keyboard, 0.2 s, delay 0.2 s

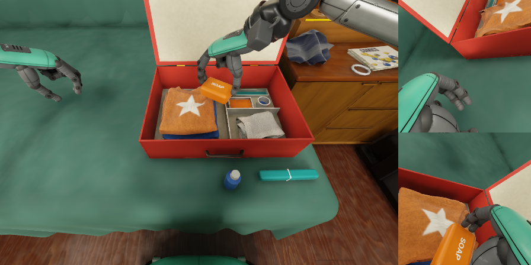R 50 263 328, -1 100 0, -84 0 55, 75, tips 15 3 125, 24 93 125, 6 93 125, -10 42 56, -22 42 51. L -359 288 323, 0 100 0, -73 0 -69, 34, tips 15 -23 125, 24 -71 125, 7 -72 126, -10 -40 66, -22 -39 59. Base. Head 0 27. Camera 436, 0 83 56, 100 0 0

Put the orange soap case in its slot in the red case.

R> d20 f5 w14 i1 q6 x15
